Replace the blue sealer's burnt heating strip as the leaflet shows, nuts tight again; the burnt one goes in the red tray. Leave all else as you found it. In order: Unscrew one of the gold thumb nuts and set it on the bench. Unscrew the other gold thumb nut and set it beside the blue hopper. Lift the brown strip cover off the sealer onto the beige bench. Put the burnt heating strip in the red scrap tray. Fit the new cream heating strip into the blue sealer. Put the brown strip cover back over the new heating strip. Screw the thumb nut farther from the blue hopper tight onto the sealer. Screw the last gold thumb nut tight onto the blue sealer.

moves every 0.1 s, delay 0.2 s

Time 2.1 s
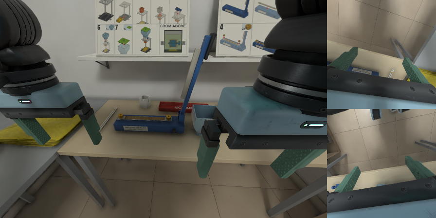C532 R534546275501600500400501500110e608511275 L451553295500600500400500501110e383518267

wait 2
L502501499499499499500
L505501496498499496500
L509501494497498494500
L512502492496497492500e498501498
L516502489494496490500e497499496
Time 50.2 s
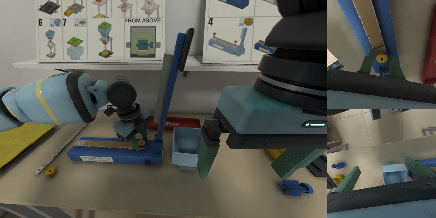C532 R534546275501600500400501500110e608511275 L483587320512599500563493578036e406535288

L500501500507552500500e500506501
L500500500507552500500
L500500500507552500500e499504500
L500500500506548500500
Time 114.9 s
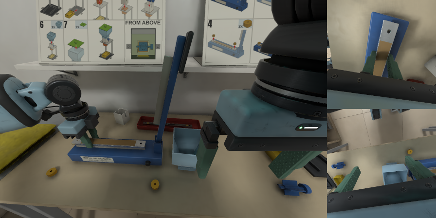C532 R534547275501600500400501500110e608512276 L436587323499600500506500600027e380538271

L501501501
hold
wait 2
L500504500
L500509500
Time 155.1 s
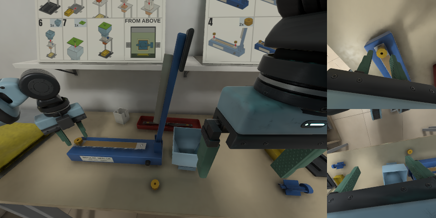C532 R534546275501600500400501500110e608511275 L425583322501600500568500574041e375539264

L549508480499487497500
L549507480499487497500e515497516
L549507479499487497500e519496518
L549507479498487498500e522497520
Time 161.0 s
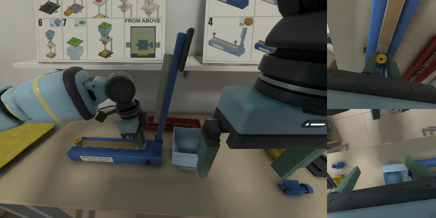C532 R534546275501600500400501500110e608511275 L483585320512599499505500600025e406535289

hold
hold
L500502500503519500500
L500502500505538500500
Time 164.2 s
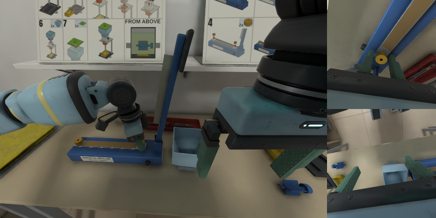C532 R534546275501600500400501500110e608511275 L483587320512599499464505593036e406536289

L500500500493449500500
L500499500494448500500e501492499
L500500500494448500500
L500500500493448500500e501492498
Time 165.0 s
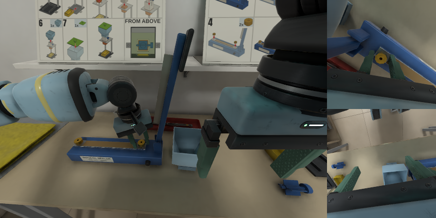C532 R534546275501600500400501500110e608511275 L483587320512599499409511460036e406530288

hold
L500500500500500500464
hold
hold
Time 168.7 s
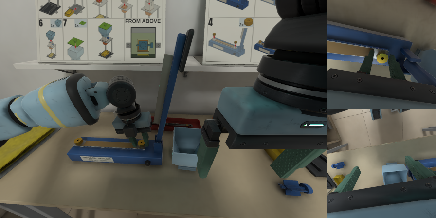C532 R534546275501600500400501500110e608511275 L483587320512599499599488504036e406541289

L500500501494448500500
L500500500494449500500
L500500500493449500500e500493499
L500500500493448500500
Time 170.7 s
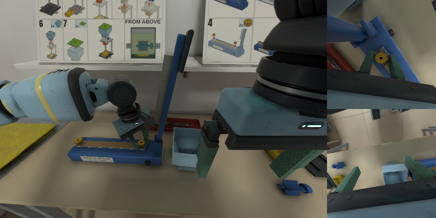C532 R534547275501600500400501500110e608511275 L483587320512599499421509439036e406530288

hold
hold
hold
hold
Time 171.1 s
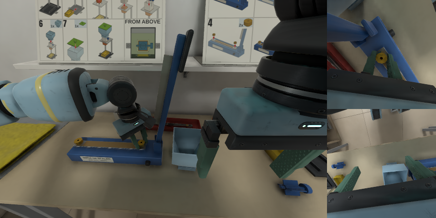C532 R534547275501600500400501500110e608511275 L483587320512599499422509438026e406530288

hold
L500500499503522500500e498500499
L500500499506544500500
L500500499507552500500
L500500499507553499500e497505500
L500500499507552498500
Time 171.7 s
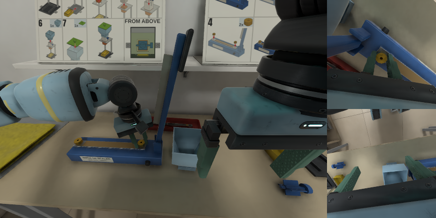C532 R534547275501600500400501500110e608511275 L483587320511599499404511476026e407530288

L500500499507552499500
L499500499507553499500e497507500
L499500499507553499500
L499501499507552500500
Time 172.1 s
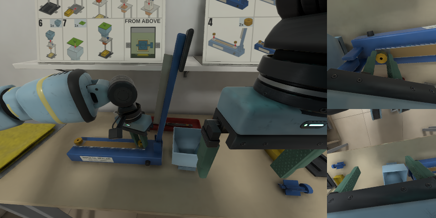C532 R534546275501600500400501500110e608511275 L483587320512599500416510553026e407533288

L499500499506552500500e500505501
L499500499506552500500
L499500500507552500500
L499500500507553500500e499504500
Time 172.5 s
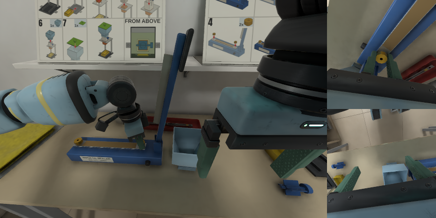C532 R534546275501600500400501500110e608511275 L483587320512599499479503598025e406535288

L499500500508553500500
L500500500509552500500
L500500499509552499500e499503500
L500499499509552499500
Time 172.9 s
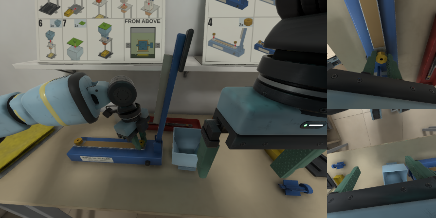C532 R534546275501600500400501500110e608511275 L483587320512599497555495583025e406538289

L499499499508553499500
L499499499508553498500e497504499
L499499499507552498500
L499500499507552499500
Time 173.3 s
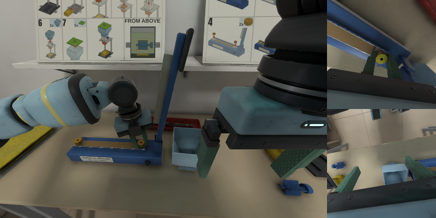C532 R534546275501600500400501500110e608511275 L483587320511599499598490518026e407540289

L499500499507549499500e497503499
L499500499504531499500
L499499499500507499510
L499499499497480499500
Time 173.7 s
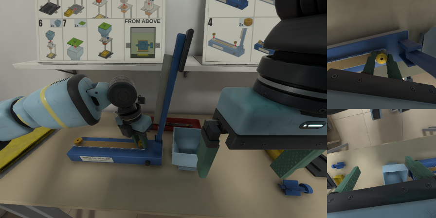C532 R534546275501600500400501500110e608511275 L483587320512599500585490448026e406541290

L499499499494459499500
L500500500493450500500e499495499
L500501500493448500500
L500500500493448500500
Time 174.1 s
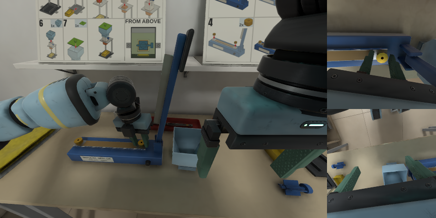C532 R534546275501600500400501500110e608511275 L483587320512599499598488484036e406542289

L500500500493448500500e501495500
L500499500493448500500
L500499500493449500500
L500500500493449500500e499495499
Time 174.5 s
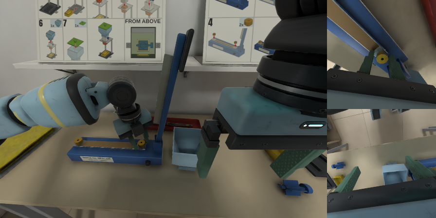C532 R534546275501600500400501500110e608511275 L483587320512599499579491560036e406539289

L500500500494448500500
L500500500494448500500e500493499
L500500500493448500500
L500500501493448500500
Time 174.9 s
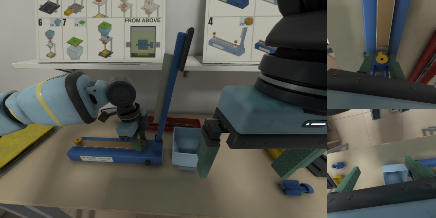C532 R534546275501600500400501500110e608511275 L483587320512599500512499599036e406537289

L500500500493449500500e500494499
L500500500493449499500
L500500500493448499500e501492499
L500500500493448500500
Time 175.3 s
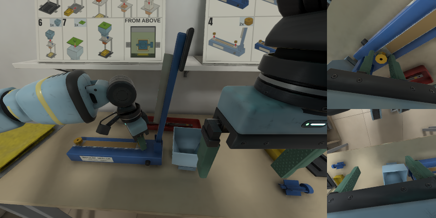C532 R534546275501600500400501500110e608511275 L483587320512599499438508578036e406535288

L500499500493449500500
L500500500493449500500
L500500500493448500500e500493499
L500500500493448500500
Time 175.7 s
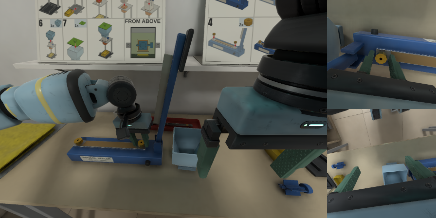C532 R534546275501600500400501500110e608511275 L483587320512599499403512520036e406532288

L500500500494452500500e501491498
L500500500496471500500
L500499500499490500500
hold
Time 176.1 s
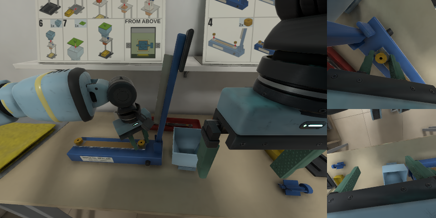C532 R534547275501600500400501500110e608511275 L483587320512599499417510445036e407529288

L500500500500500500464
L500501500
hold
hold
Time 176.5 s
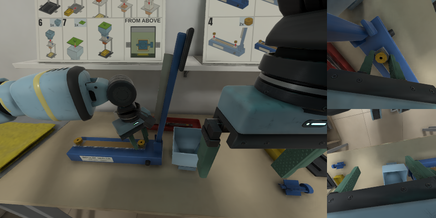C532 R534546275501600500400501500110e608511275 L483587320512599499423509437028e407528287

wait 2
L500501499503522500500
L500501499506545500500
L500501499507552499500e498507501
L500501499507552499500
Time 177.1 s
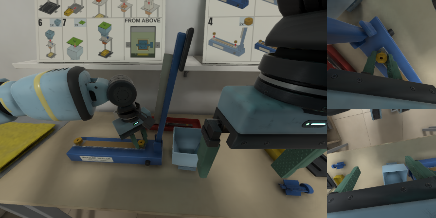C532 R534546275501600500400501500110e608511275 L483587320512599499415510448026e407529288

L500501499507552499500
L500501499507553499500e497507500
L499501499507553499500
L499501499507552499500
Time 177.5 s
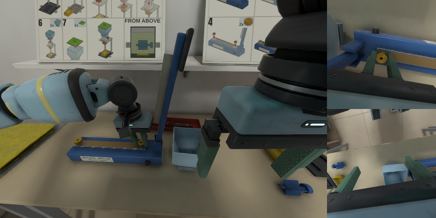C532 R534546275501600500400501500110e608511275 L483587320511599499402511515026e407532288

L499501499506552500500e500505501
L499501499506552500500
L499501499506553500500
L499501500507553500500e500506501
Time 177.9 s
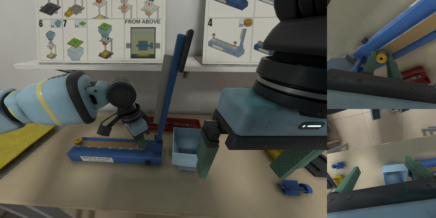C532 R534547275501600500400501500110e608511275 L483587320512599500451506587025e406535289

L499500500508552500500
L499500500508552500500e499504500
L499500500508552500500
L500500499509553500500e498501499
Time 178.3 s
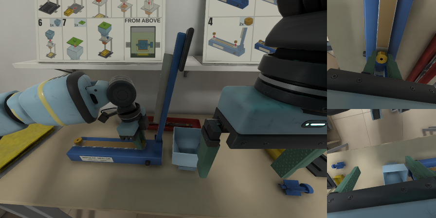C532 R534546275501600500400501500110e608511275 L483587320513599498528498596025e406538289

L500500499509553499500
L500500499508552498500
L499500499508552498500
L499500499508553498500e497503499
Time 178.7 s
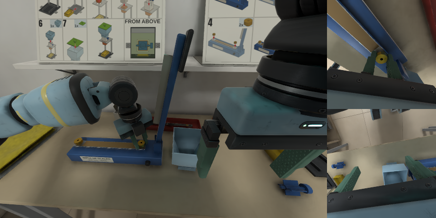C532 R534547275501600500400501500110e608511275 L483588320511599498588491547026e407539289

L499500499507553499500
L499500499506549499500
L499500499504530499500
L499499499501507499510
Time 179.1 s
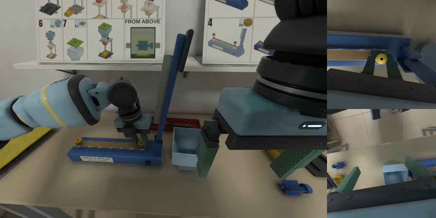C532 R534547275501600500400501500110e608511275 L483588320512599499597489479026e406541290

L499499499497480500500e498496499
L499499499494459500500
L500500500493450499500
L500500501493448499500e499495499
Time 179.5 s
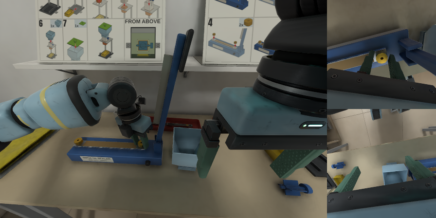C532 R534546275501600500400501500110e608511275 L483587320512599500590489457036e406541289

L500500500493448500500
L500499500494448500500
L500500500493449500500e499496499
L500500501493449500500
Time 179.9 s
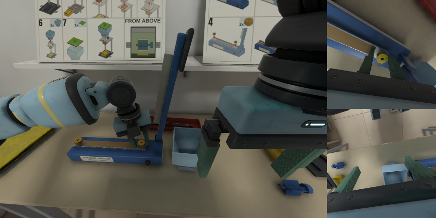C532 R534546275501600500400501500110e608511275 L483587320513599499593488534036e406540289

L500500500493448500500e500493499
L500500500493448500500
L500500500493448500500
L500500500493448500500e501496500
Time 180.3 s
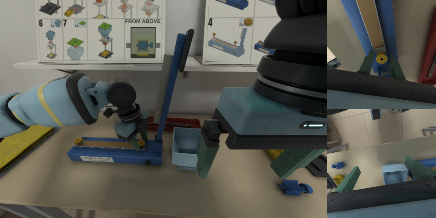C532 R534547275501600500400501500110e608511275 L483588320512599499541495591036e406538289

L500500500493449500500
L500500500493449500500e500493499
L500499500493448500500
L500499500493448500500
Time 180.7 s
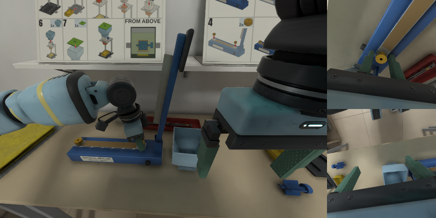C532 R534546275501600500400501500110e608511275 L483587320512599499464505593036e406536289

L500500500494449500500e500495499
L500500500494449500500
L500500500493448499500e500493499
L500501500493448499500
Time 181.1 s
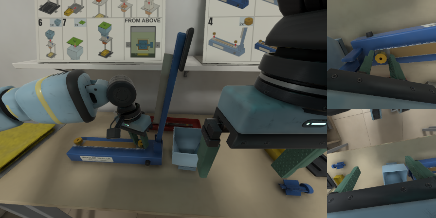C532 R534546275501600500400501500110e608511275 L483587320512599499408511539036e406533288

L500500500493448500500e500492498
L500499500494452500500
L500499500496471500500
L500501500498490500500
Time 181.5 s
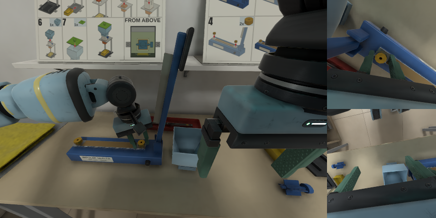C532 R534546275501600500400501500110e608511275 L483587320512599499409511461036e406530288

hold
L500500500500500500464
hold
hold
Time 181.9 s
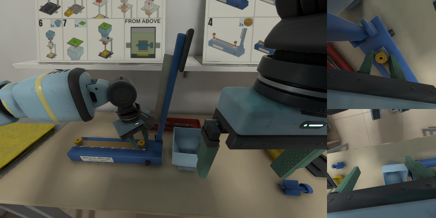C532 R534546275501600500400501500110e608511275 L483587320512599499423509437036e407530288

L500500499
hold
hold
L500500499503523500500
L500500499506545500500e499504500
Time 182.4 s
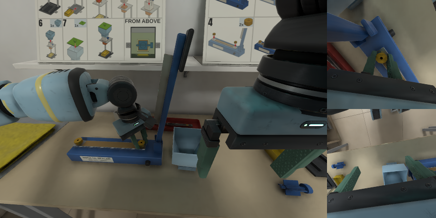C532 R534546275501600500400501500110e608511275 L483587320512599499423509437026e407530288

L500500499507551499500
L500500499507552499500
L500500499507553499500e497506500
L500500499507553499500
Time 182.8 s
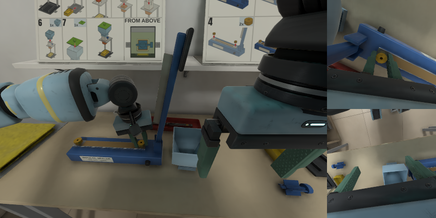C532 R534546275501600500400501500110e608511275 L483587320511599499401511495026e407531288

L499500499507552499500
L499500499507552499500e498505500
L499500499506553499500
L499500499506553500500
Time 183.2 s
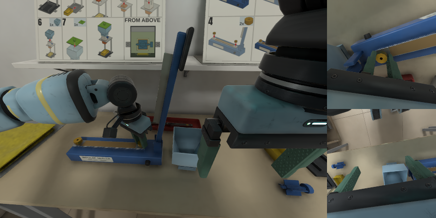C532 R534546275501600500400501500110e608511275 L483587320512599500427509568026e406534288

L499500499507552500500e500506501
L499500499507552500500
L499500500507553500500e499504500
L499500500508553500500
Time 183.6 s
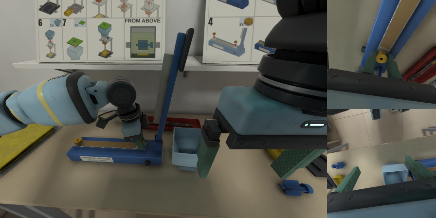C532 R534546275501600500400501500110e608511275 L483587320513599499498501600025e406537289

L499500500509552500500e499503500
L499500500509552500500
L499500500509553499500e497503499
L499500499508553498500
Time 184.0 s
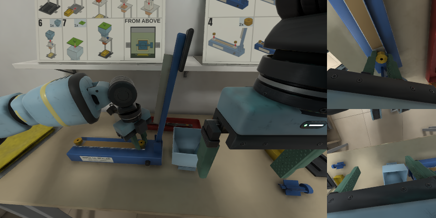C532 R534546275501600500400501500110e608511275 L483587320512599498570493571026e406539289

L499500499508552498500
L499500499508552499500e497504499
L499500499507553499500
L499500499506549499500
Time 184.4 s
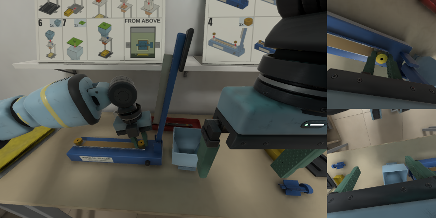C532 R534546275501600500400501500110e608511275 L483588320511599499599489499026e407541289

L499500499504530499500e498500499
L499500499501507499510
L499500499497481499500
L499499499494459499500
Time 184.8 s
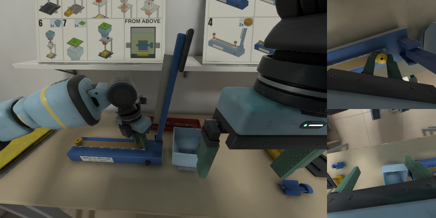C532 R534546275501600500400501500110e608511275 L483588320512599500584490446026e406542290

L499499499493449499500e498497499
L499499499492448499500
L499499500492448499500
L500500501493448499500e499495499
